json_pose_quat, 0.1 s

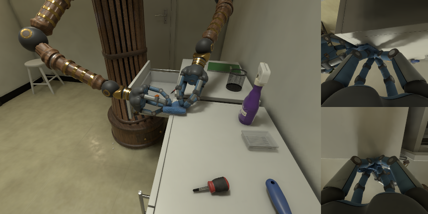R 721 -156 809, 72 67 -18, -39 61 69, 7, tips 0 -13 178, 15 -1 179, -1 14 177, -20 3 179. L 780 -107 835, 36 -67 -66, 36 74 -56, 8, tips 0 14 178, 13 -1 178, -1 -14 178, -14 0 178. Camera 1188 -504 1223, -67 45 -59, 56 83 -1
{"right": {"position": [0.721, -0.156, 0.809], "rotation": [0.464, 0.013, 0.767, 0.442], "gripper": 0.007, "thumb": [0.000, -0.013, 0.178], "index": [0.015, -0.001, 0.179], "middle": [-0.001, 0.014, 0.177], "ring": [-0.020, 0.003, 0.179]}, "left": {"position": [0.780, -0.107, 0.835], "rotation": [0.239, 0.112, 0.903, -0.339], "gripper": 0.008, "thumb": [0.000, 0.014, 0.178], "index": [0.013, -0.001, 0.178], "middle": [-0.001, -0.014, 0.178], "ring": [-0.014, 0.000, 0.178]}}

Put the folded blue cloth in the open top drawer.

{"right": {"position": [0.720, -0.156, 0.809], "rotation": [0.464, 0.014, 0.768, 0.441], "gripper": 0.000, "thumb": [0.000, 0.017, 0.156], "index": [-0.027, 0.000, 0.144], "middle": [0.000, -0.025, 0.145], "ring": [0.024, 0.000, 0.144]}, "left": {"position": [0.780, -0.107, 0.834], "rotation": [0.239, 0.113, 0.903, -0.339], "index": [0.013, 0.000, 0.178], "middle": [0.000, -0.013, 0.178]}}
